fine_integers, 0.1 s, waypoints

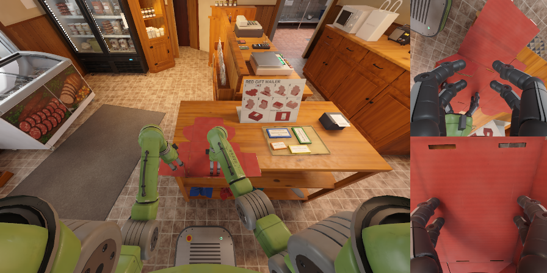R 485 -54 876, 0 0 -100, -100 1 0, 119, tips 19 -68 147, 18 68 147, -18 68 147, -18 -68 147. L 439 147 987, 17 -15 -97, 86 50 8, 40, tips 18 28 147, 18 -27 146, -18 -27 146, -18 28 146. Base. Head 0 52. Camera 105 0 1604, 62 0 -78, 0 -100 0
48479,-5396,87587,-22135,22265,39,11924,1852,-6773,14678,1842,6751,14652,-1842,6770,14687,-1842,-6790,14660,43911,14720,98656,14618,25216,-625,3977,1849,2829,14655,1842,-2748,14638,-1842,-2720,14644,-1842,2770,14621,0,0,0,2,9021

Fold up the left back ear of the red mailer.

48140,-5483,86349,-22088,22377,-34,11546,1859,-6799,14686,1842,6303,14820,-1842,6317,14861,-1842,-6587,14732,45989,15882,99036,12494,26072,-1392,3975,1849,2809,14636,1842,-2869,14693,-1842,-2767,14620,-1842,2849,14689,3,10,-1,75,9023
